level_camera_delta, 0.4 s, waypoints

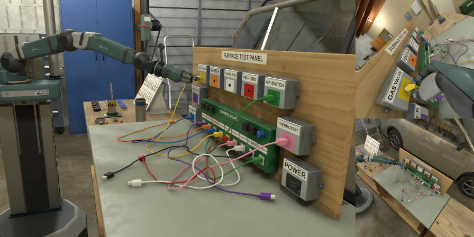R 73 145 1282, 92 21 34, 28 28 -92, 2, tips 10 37 123, 16 62 126, 6 45 63. Base. Camera 395, 0 24 97, 100 0 0

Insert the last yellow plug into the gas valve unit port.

R511499517500498499498t511537479i509457475m500500500 B500500500
